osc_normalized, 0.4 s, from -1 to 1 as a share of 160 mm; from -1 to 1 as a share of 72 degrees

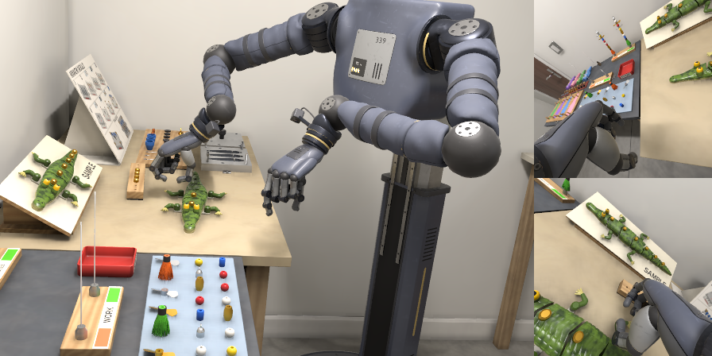R 476 -276 45, 3 -2 -100, 86 -51 4, 11, tips 17 28 107, 17 66 107, 6 43 72, -10 40 65, -22 40 57. L 420 100 103, 0 0 -100, -100 0 0, 34, tips 15 -13 124, 15 -80 125, 6 -43 74, -10 -41 66, -21 -39 60. Base. Camera 1177 1020 527, -58 -76 -29, -81 59 9

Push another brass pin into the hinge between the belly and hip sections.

[0.183, -0.525, -0.011, -0.002, 0.005, 0.049, 0.75, 0.000, 0.000, 0.000, 0.000, 0.000, 0.000, 0.001, 0.001, 0.007, 0.000, 0.000, 0.000, 0.000, 0.000, 0.000, 0.000, 0.000, 0.000, 0.000, 0.000, 0.000, 0.29, 0.000, 0.000, 0.000, 0.000, 0.000, 0.000, 0.000, 0.000, 0.000, 0.000, 0.000, 0.000, 0.000, 0.000, 0.000, 0.000, 0.000, 0.000]
